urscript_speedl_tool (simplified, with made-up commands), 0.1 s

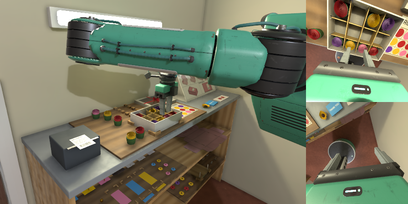R 577 122 1030, 0 100 0, 82 0 57, 110. L 69 312 776, 1 100 0, 59 0 81, 41. Base. Camera 1195, 2 33 94, 100 -4 0

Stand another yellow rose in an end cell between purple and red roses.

right: speedl(in_tool([-0.003, -0.005, -0.003, 0.00, 0.00, 0.00]), a=5)
right: rq_move(0)
left: speedl(in_tool([0.042, -0.213, -0.008, -0.01, 0.01, -1.03]), a=5)
left: rq_move(154)
set_base([0.000, 0.000, 0.00])
